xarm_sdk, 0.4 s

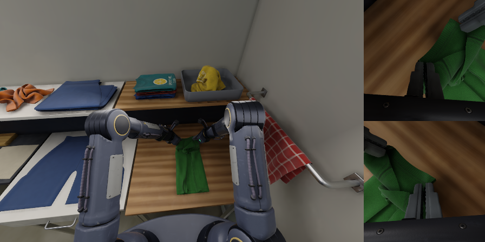R 600 -138 870, 42 46 -78, 74 -67 0, 4. L 602 -33 871, 41 -46 -79, -80 -59 -8, 3. Base. Head -5 43. Camera 57 -7 1553, 72 -6 -69, -8 -100 0
right.set_servo_cartesian([600.5, -138.1, 869.5, 179.9, -38.4, 47.7])
right.set_gripper_position(29)
left.set_servo_cartesian([601.7, -33.3, 870.8, -174.4, -37.7, -57.0])
left.set_gripper_position(24)
base.move(0.0, 0.0, 0.0)
head.move(-4.7, 43.4)

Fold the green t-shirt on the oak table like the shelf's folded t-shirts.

right.set_servo_cartesian([543.7, -140.4, 899.6, 180.2, -37.3, 49.2])
right.set_gripper_position(18)
left.set_servo_cartesian([544.8, -31.5, 900.9, -172.1, -36.6, -62.9])
left.set_gripper_position(14)
base.move(0.0, -0.1, 0.0)
head.move(-4.6, 43.5)
